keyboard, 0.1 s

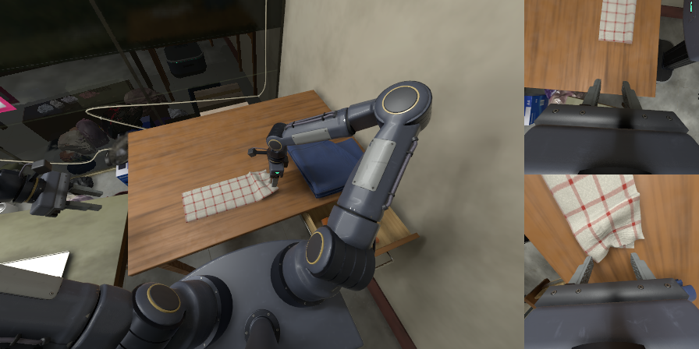R 47 668 419, -3 100 -2, -6 2 100, 69. L -497 529 246, 50 85 18, 35 0 -94, 38. Base. Head -17 57. Camera 1504, 0 84 54, 100 0 0

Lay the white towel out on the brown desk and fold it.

R> f4 q1 z3
